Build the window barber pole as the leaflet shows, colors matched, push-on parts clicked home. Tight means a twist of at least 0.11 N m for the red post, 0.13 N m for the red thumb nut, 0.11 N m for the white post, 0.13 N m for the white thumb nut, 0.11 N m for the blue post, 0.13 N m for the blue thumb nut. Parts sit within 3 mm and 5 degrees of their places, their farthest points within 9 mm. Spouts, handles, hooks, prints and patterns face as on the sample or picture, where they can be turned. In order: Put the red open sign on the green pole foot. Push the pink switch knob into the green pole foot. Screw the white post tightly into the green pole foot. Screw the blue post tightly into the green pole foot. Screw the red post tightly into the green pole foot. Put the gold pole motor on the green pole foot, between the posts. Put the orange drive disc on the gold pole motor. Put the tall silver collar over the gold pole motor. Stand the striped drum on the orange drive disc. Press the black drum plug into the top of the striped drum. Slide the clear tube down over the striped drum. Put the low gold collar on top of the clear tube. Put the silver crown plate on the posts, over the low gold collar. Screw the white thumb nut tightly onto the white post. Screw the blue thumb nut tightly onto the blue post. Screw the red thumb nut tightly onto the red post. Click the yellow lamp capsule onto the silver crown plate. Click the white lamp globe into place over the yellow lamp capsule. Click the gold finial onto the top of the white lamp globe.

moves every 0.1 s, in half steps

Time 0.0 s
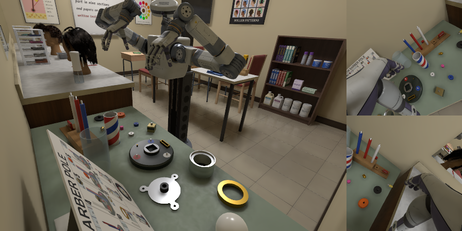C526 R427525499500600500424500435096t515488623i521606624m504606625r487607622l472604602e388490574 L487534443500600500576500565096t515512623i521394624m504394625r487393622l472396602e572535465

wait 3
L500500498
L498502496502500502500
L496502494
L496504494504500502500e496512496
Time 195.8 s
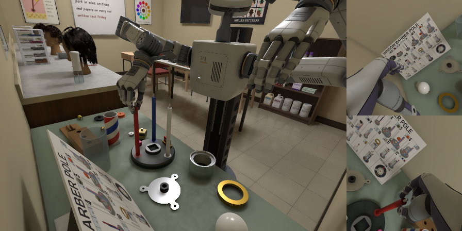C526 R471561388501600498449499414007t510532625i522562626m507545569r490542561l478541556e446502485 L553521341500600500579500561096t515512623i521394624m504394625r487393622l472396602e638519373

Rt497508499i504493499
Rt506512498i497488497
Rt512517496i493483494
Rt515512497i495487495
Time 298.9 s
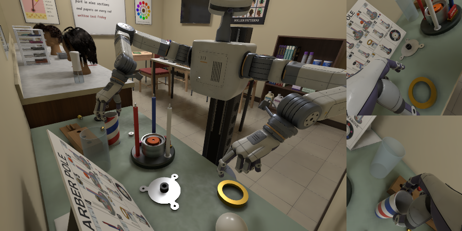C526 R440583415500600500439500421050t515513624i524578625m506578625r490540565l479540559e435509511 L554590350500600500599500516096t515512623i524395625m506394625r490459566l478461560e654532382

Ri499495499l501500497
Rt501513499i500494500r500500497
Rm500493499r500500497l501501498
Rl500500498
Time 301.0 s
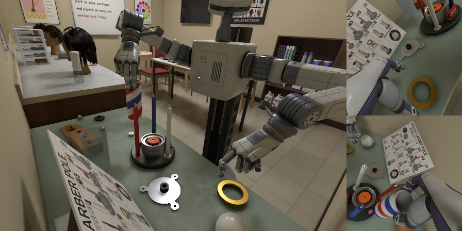C526 R469542404499600500506500400049t515514625i524578625m506578626r489543556l478542551e440496506 L554590350500600500599500516096t515512623i524395625m506394625r490459566l478461560e654532382

R555436480500460498500
R555436480500462500500
R555436480500462500500e521486455
R551452479500464500500e519490457
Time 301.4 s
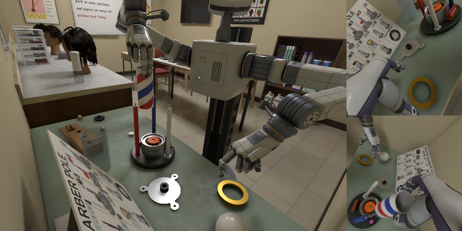C526 R478531400499600500530500405049t515514625i524578625m506578626r489543556l478542551e443495498 L554590350500600500599500516096t515512623i524395625m506394625r490459566l478461560e654532382

R540486483500470500500e511504464
R528526489500478498500e501518476
R512556494
R502570500
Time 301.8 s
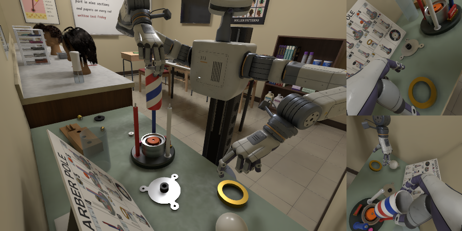C526 R486532397500600500548500412049t515514625i524578625m506578626r489543556l478542551e444497492 L554590350500600500599500516096t515512623i524395625m506394625r490459566l478461560e654532382

R498574502500500500500
R500574502
R500576500e490524500
R500576500
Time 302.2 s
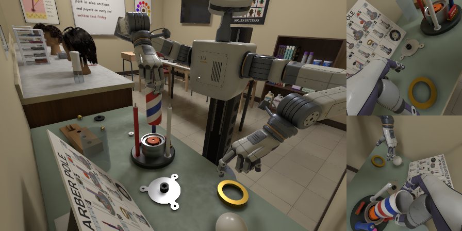C526 R486547397500600500548500412049t515514625i524578625m506578626r489543556l478542551e441503493 L554590350500600500599500516096t515512623i524395625m506394625r490459566l478461560e654532382

R498576500
R500568500
R500554500
R500536500
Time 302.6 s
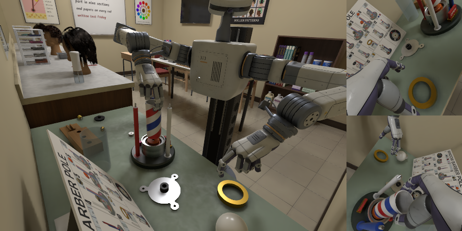C526 R486560397500600500548500412049t515514625i524578625m506578626r489543556l478542551e440509492 L554590350500600500599500516096t515512623i524395625m506394625r490459566l478461560e654532382

R500518500t500512498
hold
hold
hold
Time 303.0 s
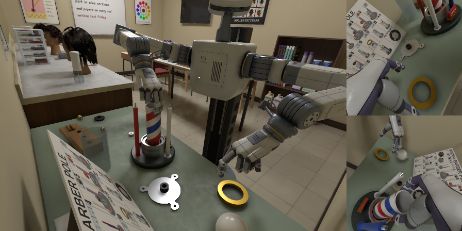C526 R486563397500600500548500412049t515514624i524577625m506578626r489543556l478542551e439510492 L554590350500600500599500516096t515512623i524395625m506394625r490459566l478461560e654532382

hold
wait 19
R500506500498500502500
R500512502496500504500
R500518502e500496502
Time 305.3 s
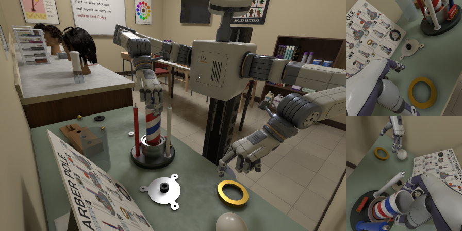C526 R486564397499600499548500412049t515514624i524577625m506578626r489543556l478542551e439510492 L554590350500600500599500516096t515512623i524395625m506394625r490459566l478461560e654532382

R500520502
R500518500
R500516500
R500508500
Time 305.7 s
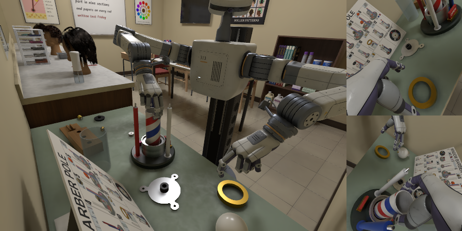C526 R486568397498600498548499412049t515514624i524577625m506578626r489543556l478542551e439511492 L554590350500600500599500516096t515512623i524395625m506394625r490459566l478461560e654532382

hold
R500502500
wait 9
Ri500495500m499493498
hold
hold
hold
hold
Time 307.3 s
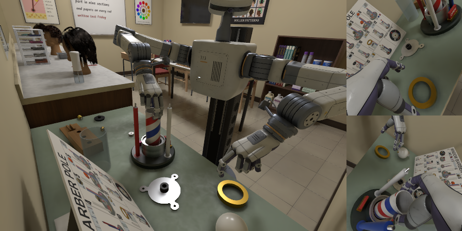C526 R486568397498600498548499412049t515514624i524577626m506578625r489543556l478542551e439511492 L554590350500600500599500516096t515512623i524395625m506394625r490459566l478461560e654532382

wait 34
Rt500508499i499496499m501496499
R498504500t500502500i500499500m500499500
Rt500499500i500502500m500502500
R498500500t500497500i500504500m499504500
R500480500t500494500i500509500m500506500r500499501l500500501
R500456498t500491500i500510500m500509500r500498504l500498504
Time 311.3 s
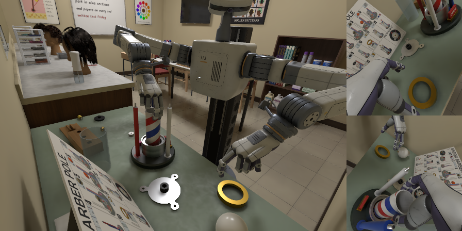C526 R486568397498600498548499412057t515510624i524582626m505582625r490543556l478542551e439511492 L554590350500600500599500516096t515512623i524395625m506394625r490459566l478461560e654532382

R500430498t500494500i500507500m501506500r500499503l500499503
R502422500t500498500r500498506l501499504e510464504
R502432500r500499504
R500452500r500500504l501498504
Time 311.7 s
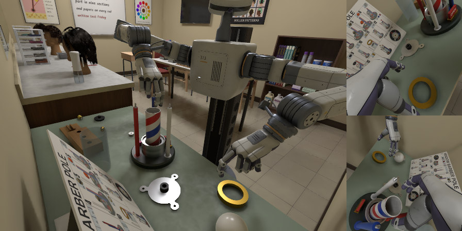C526 R486553397498600498548499412068t515505624i524589626m506588625r490541562l478540556e440505493 L554589350500600500599500516096t515512623i524395625m506394625r490459566l478461560e654532382

R500476500r500500502
Ri500499500r500500502l501499503
R500500500r500500502
Rr500500502
hold
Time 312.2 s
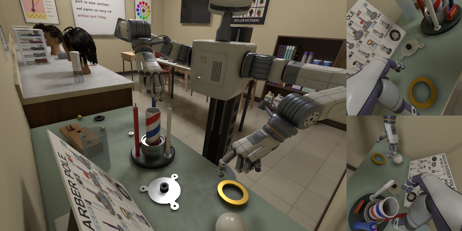C526 R486550397498600498548499412068t515505624i524588626m506588625r490541565l479539559e441504493 L554590350500600500599500516096t515512623i524395625m506394625r490459566l478461560e654532382

R492504506500502502500t500512500i500491500m500489500
R480512517500506500500t500513500i500489500m500488500
R461520535500508500500t500512500i500489500m500488500
R441532552500512500500t500510500i500488500m500489500
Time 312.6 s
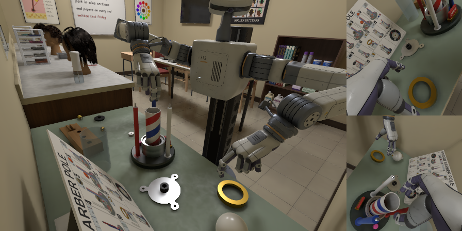C526 R482552400498600498545500411045t515517624i524578626m506577625r490541566l479539559e439505498 L555590350500600500599500516096t515512623i524395625m506394625r490459566l478461560e654532382

R426538562500516500500t500508500i500494500m500495500e474520579
R422542568502516498500t500502500i500494500m500495500e478520585
R420542568502516498500t500503500
R422542568500516500500t500501499i499497499
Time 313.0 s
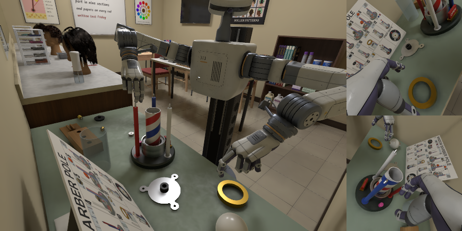C526 R467561414498600499535500406032t515523624i524569626m506569625r490541566l479539559e434510515 L554590350500600500599500516096t515512623i524395625m506394625r490459566l478461560e654532382

R422540568500516500500t501507499i499495499m500496499r500500498l500501498
R422540568502516500500t500501500i500499500m500499500r500499500l500501500e496528582
R420542568502518500500t500504500i500498500m500498499r500500499l500500499e500530582
R422542566500518500500t500498500i500502500m500502500r500500501l500500501e504530578
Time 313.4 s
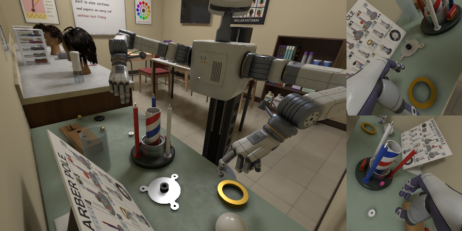C526 R451569427498600499524500403025t515527624i524567625m506567625r490540565l479540559e433517532 L554590350500600500599500516096t515512623i524395625m506394625r490459566l478461560e654532382

R422542568500516500500t500499500e508530574
R422540568502516500500
R422540566502516500500
R422542566500516500500
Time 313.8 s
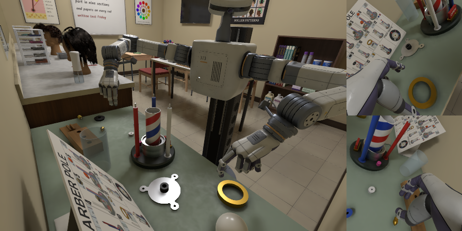C526 R435577441499600500512500401027t515526624i523568625m506569625r490540566l478540559e435523546 L554590350500600500599500516096t515512623i524395625m506394625r490459566l478461560e654532382

R422542568500516500500
R422540568500518500500
R422540568500518500500
R422540566500516500500
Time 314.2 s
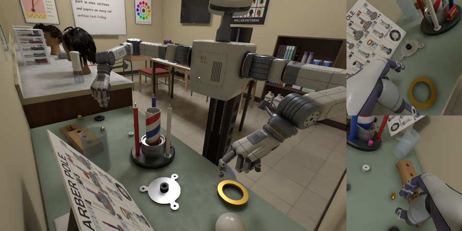C526 R419586455499600499500499400027t515526624i523568625m506569625r490540566l478540559e438529558 L554590350500600500599500516096t515512623i524395625m506394625r490459566l478461560e654532382

R424542564502516500500
R432540558502514500500e513508522
R447536545500512500500e508504514
R469534527e504502506
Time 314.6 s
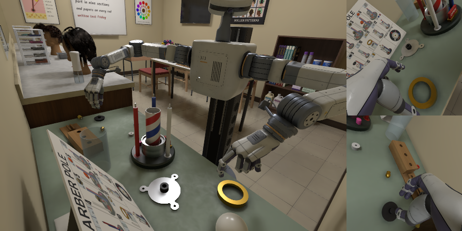C526 R405594467500600500490500400027t515526624i523568625m506569625r490540566l478540559e441531563 L554590350500600500599500516096t515512623i524395625m506394625r490459566l478461560e654532382

R488528510
R498516502
hold
hold
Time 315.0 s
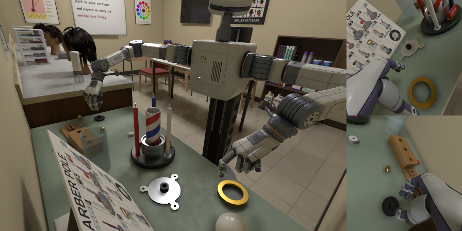C526 R404598468500600500489500401027t515526624i523568625m506569625r490540566l478540559e441531563 L554590350500600500599500516096t515512623i524395625m506394625r490459566l478461560e654532382

hold
R502516498
R502534498
R500546498
R498548498
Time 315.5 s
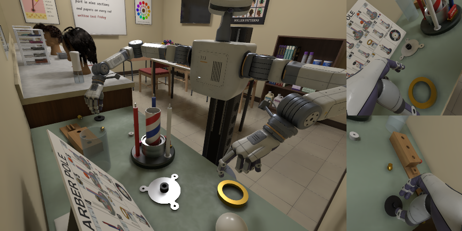C526 R404603468500600500489500401027t515526624i523568625m506569625r490540566l478540559e440532562 L554590350500600500599500516096t515512623i524395625m506394625r490459566l478461560e654532382

R500542498
R502532500
R500518500
hold
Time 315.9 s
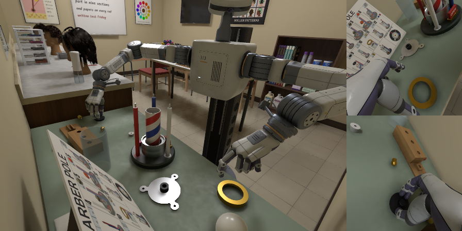C526 R404610468500600500489500401027t515526624i523568625m506569625r490540566l478540559e439533560 L554590350500600500599500516096t515512623i524395625m506394625r490459566l478461560e654532382

R500500500
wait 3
Rt500503500i500496500m500496500
hold
Rt500503500i500496500m500496500
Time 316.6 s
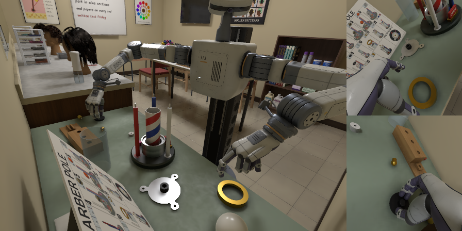C526 R404610468499600500489500401023t515528624i523565625m506566625r490540566l478540559e439533560 L554590350500600500599500516096t515512623i524395625m506394625r490459566l478461560e654532382

Rt500503500i500496500m500496500
Ri500496500m500496500
Rt500503500i500496500m500496500
Ri500496500m500496500
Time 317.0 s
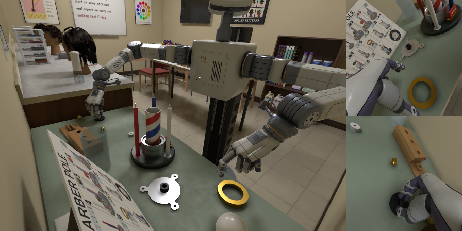C526 R404610468499600500489500401015t515531624i523561625m506561625r490540566l478540559e439533560 L554590350500600500599500516096t515512623i524395625m506394625r490459566l478461560e654532382

Rt500503500i500496500m500496500
Ri500496500m500496500
Rt500498500i500495500m500495500
Rt500501500i500499500m500499500
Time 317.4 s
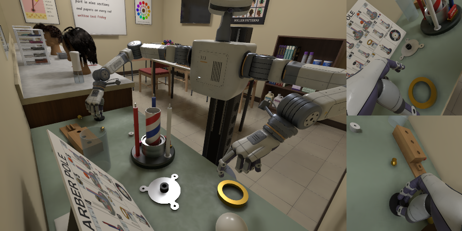C526 R404610468499600500489500401010t515531624i524556626m506557626r490540566l478540559e439533560 L554590350500600500599500516096t515512623i524395625m506394625r490459566l478461560e654532382

Rt500507499i500499499m500498499r500500499l501500499
Rt501514496i499498498m500497497r500500497l501500497
Rt501515495i499495498m499495497
Rt501513496i499494498m499494497r500500497
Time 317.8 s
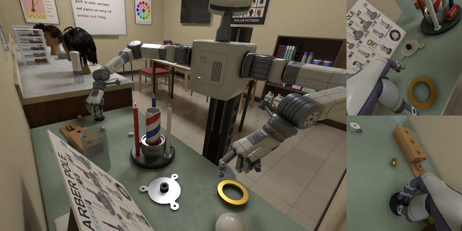C526 R404610468499600500489500401008t516534624i524557625m506558625r490540563l479540557e439533560 L554590350500600500599500516096t515512623i524395625m506394625r490459566l478461560e654532382

Ri499492497m499492497r500500497l500500498
Rl500500498
Ri498493498r500500497l500501498
hold
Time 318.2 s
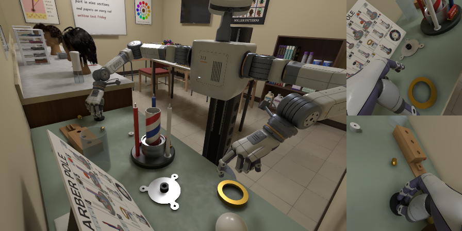C526 R404610468499600500489500401007t516534624i524555625m506557625r490540560l479540555e439533560 L554590350500600500599500516096t515512623i524395625m506394625r490459566l478461560e654532382

Rr500501497l500501498
R500492500
R500476500
R504456492t500513496r500501498l500501498
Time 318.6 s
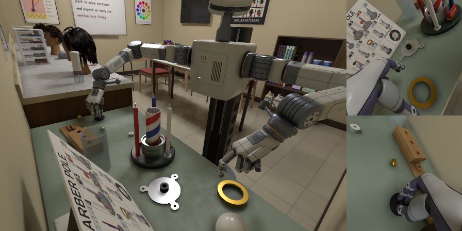C526 R404608468500600500489500401007t516534624i523555625m506557625r490541558l478541553e440533560 L554590350500600500599500516096t515512623i524395625m506394625r490459566l478461560e654532382

R517442472
R529436455
R536428437r500502499e489476472
R540428431
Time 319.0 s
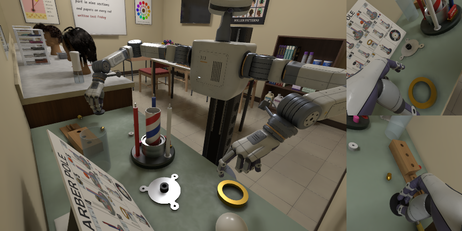C526 R409595460499600500489500401007t515534624i523555625m506557625r490542556l478542551e439530558 L554590350500600500599500516096t515512623i524395625m506394625r490459566l478461560e654532382

R544424427
R544428429
R544426429
R544426429
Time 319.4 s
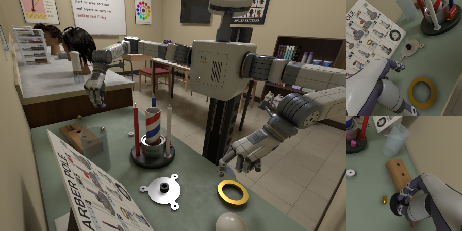C526 R416582447499600500489500401007t515534624i523555625m506557625r490543556l478542551e435524549 L554590350500600500599500516096t515512623i524395625m506394625r490459566l478461560e654532382

R544426429e490456444
R544426429e492454438
R544426429
R550430429
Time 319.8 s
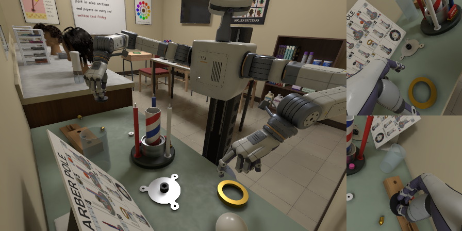C526 R427565431499600500489500401007t515534624i523555625m506557625r490543556l478542551e434516537 L554590350500600500599500516096t515512623i524395625m506394625r490459566l478461560e654532382

R558440430
R570450434e506456434
R582462438
R594474445
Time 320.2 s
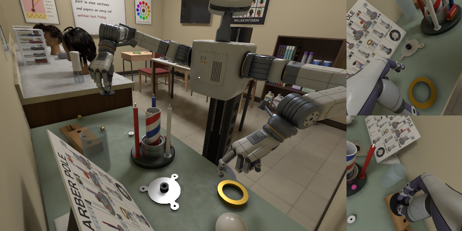C526 R440554417499600500489500401007t515534624i523555625m506557625r490543556l478542551e434507523 L554590350500600500599500516096t515512623i524395625m506394625r490459566l478461560e654532382

R597490451
R599496455e516468438
R603500455e522464433
R603500455e526466431
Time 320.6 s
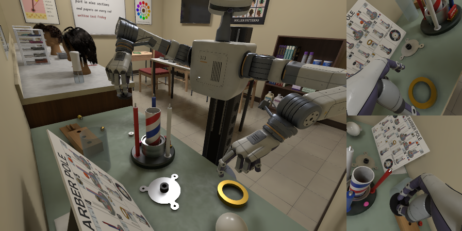C526 R458553408499600500489500401007t515534624i523555625m506557625r490543556l478542551e437501510 L554590350500600500599500516096t515512623i524395625m506394625r490459566l478461560e654532382

R603502455e528472427
R599504459e530476427
R589508462e532480433
R571514472
